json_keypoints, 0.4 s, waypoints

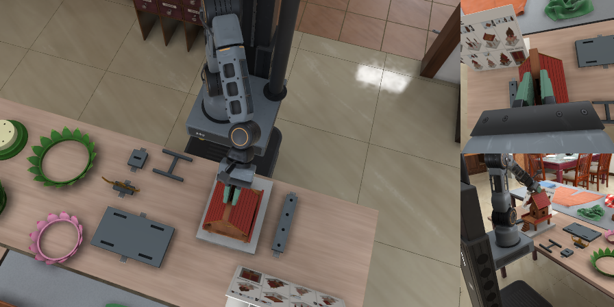R 459 163 1007, 72 3 -70, 4 -100 -1, 14. Base. Camera 824 280 2065, -42 -14 -90, -31 95 0
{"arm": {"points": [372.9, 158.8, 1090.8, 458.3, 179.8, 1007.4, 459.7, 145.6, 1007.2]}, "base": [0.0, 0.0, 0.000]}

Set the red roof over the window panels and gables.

{"arm": {"points": [373.2, 158.6, 1077.3, 457.9, 172.0, 992.8, 458.7, 152.0, 992.7]}}
